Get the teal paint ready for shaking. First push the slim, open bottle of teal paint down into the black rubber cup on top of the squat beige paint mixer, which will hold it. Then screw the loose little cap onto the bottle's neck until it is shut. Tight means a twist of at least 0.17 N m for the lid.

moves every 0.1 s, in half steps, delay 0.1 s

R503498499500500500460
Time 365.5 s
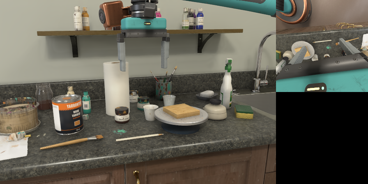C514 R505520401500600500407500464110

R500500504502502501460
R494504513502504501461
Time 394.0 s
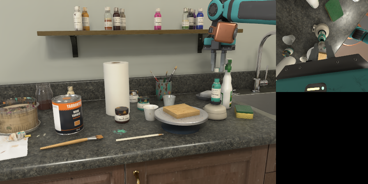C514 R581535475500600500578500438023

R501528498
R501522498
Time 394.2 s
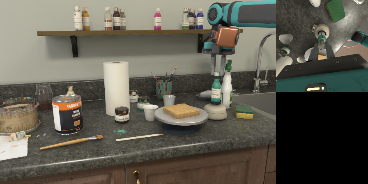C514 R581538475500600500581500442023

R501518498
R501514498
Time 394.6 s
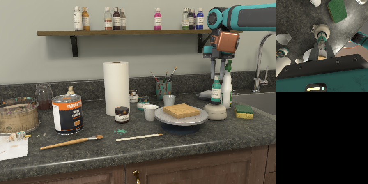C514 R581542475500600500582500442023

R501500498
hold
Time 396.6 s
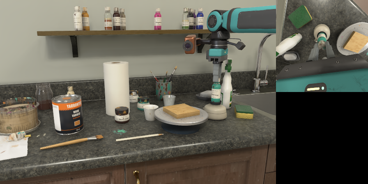C514 R581544475500600499436500423023

R501500498500648500500
R502500497500648500500
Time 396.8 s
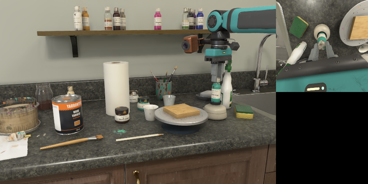C514 R581544475500600500411500454023

R502500497501648498500
R502500497501648498500
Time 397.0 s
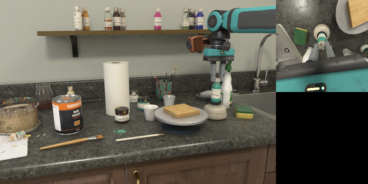C514 R581544476500600500400499492023

R501502498500648500500
R501504498500648500500
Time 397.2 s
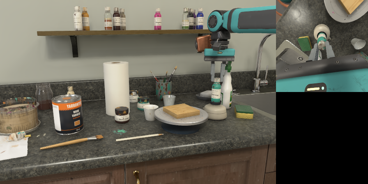C514 R581544475500600500405500532023

R501508498498648499500
R501514498498648499500
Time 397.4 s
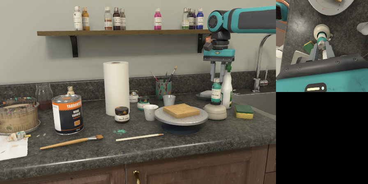C514 R582544475499600500425499566023

R501518498498646499500
R501520498500640500500
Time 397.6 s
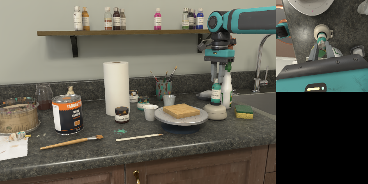C514 R582545475500600500457500590023

R499522497498630499500
R499522497498612499500
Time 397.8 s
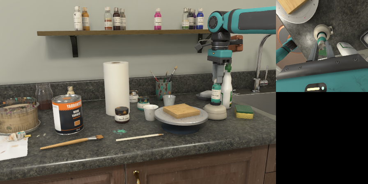C514 R582545475499600500494500600023

R498522499498596499500
R500522500498582499500
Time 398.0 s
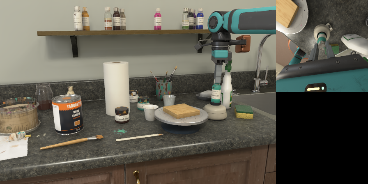C514 R582545475500600501527500596023

R501522498498574499500
R501522498498568499500
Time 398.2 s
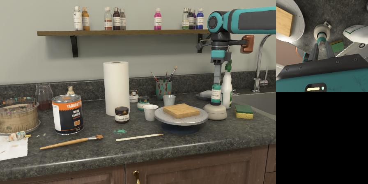C514 R582545475500600500549500587023

R501522498500562500500
R500522500500550500500
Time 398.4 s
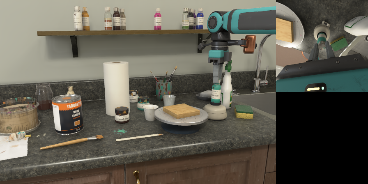C514 R582545475500600500564500576023

R500520500499538502500
R500514500
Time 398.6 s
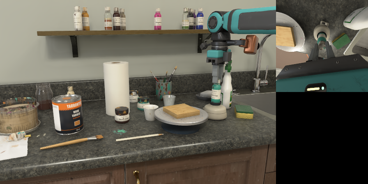C514 R582545475500600501575499566023

R500508500
R499500497
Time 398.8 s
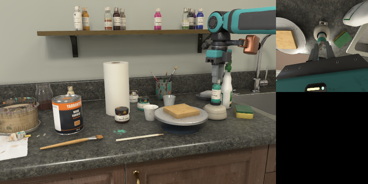C514 R582545475500600500580500560023

R499494497500502500500
R499492497
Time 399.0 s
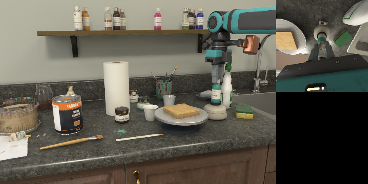C514 R582545475500600500581500558023

hold
hold
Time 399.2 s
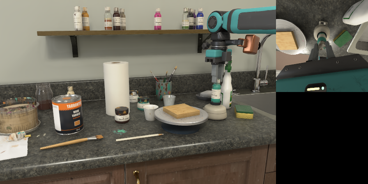C514 R581545475500600500582500558023

hold
R501498498500500500532
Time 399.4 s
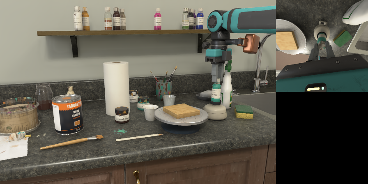C514 R581544475500600500582500558023

hold
hold
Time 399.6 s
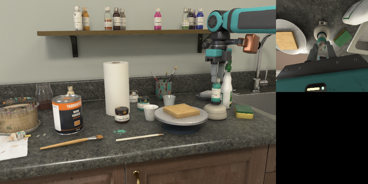C514 R581544475500600500582500558040

hold
hold
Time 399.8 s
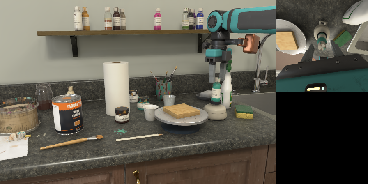C514 R581544475500600500582500558055

R501494498500498500500
R501486498500496500500
R501468498500490500500
R501446498500482500500
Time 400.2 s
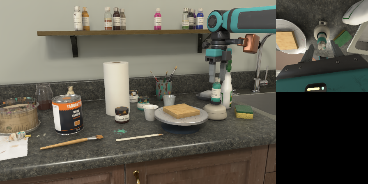C514 R581544475500600500581500558055

R501422498500474500500
R499406497500470500500
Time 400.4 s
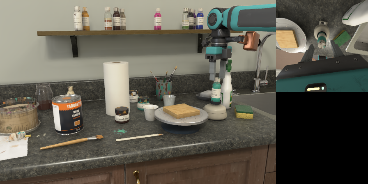C514 R582541475500600500579500561055

R499414497500474500500
R500434496500480500500
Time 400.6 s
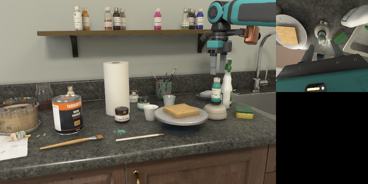C514 R582534475500600500574500567055

R502460497
hold
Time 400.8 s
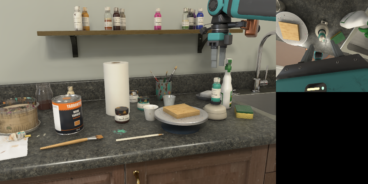C514 R581528475500600500570500572055

R501490498502498501500
R501496498
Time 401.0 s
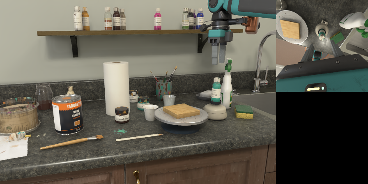C514 R581526475500600500568500573055

hold
hold
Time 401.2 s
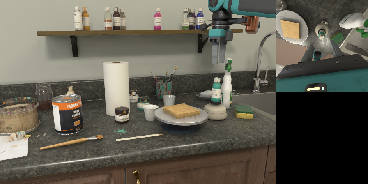C514 R581526475500600500568500574055

hold
hold
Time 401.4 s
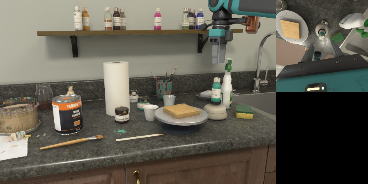C514 R581526475500600500568500574055

hold
hold
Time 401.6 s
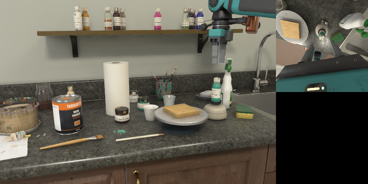C514 R581526475500600500568500574055

hold
hold
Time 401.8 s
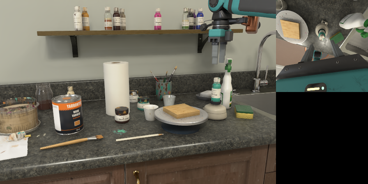C514 R581526475500600500568500574055

hold
hold
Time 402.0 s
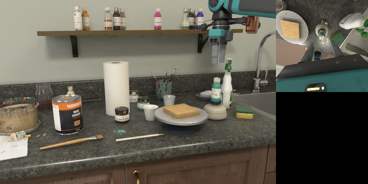C514 R581526475500600500568500574055

done
